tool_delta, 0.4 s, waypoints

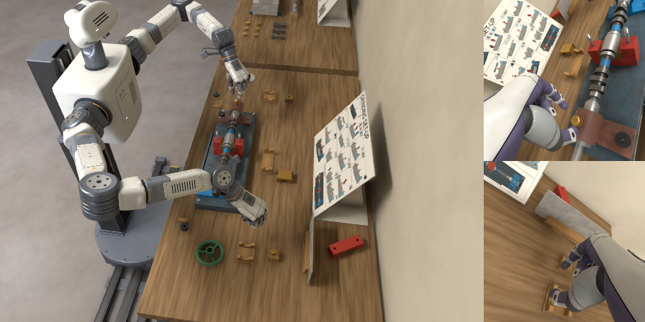R 36 1036 695, -1 100 -2, 95 0 -30, 21, tips 15 22 125, 15 72 126, 6 43 74, -10 41 66, -21 39 60. L -24 971 1259, -1 100 -2, -60 1 80, 17, tips 15 -24 124, 15 -70 126, 7 -43 74, -10 -40 66, -21 -39 59. Base. Camera 1145, 0 74 68, 100 0 0

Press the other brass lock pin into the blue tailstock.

R455583530499502511497t500502500i500498500m500500500r500499500l500500500 L500500500500500500499t500500500i500500500m500500500r500500499l500500500 B500500500
